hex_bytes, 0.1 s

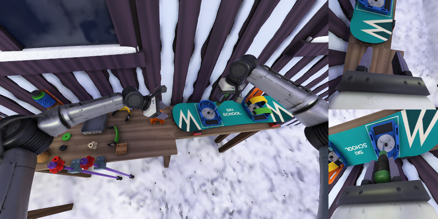R 303 428 380, 0 100 0, -100 0 -7, 29. L -5 453 306, 70 71 8, 11 0 -99, 50. Base. Head -6 55. Camera 661, 0 82 57, 100 0 0

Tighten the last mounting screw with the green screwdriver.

7F281E7FB80380256FFEF800800800800800800775800800800800800
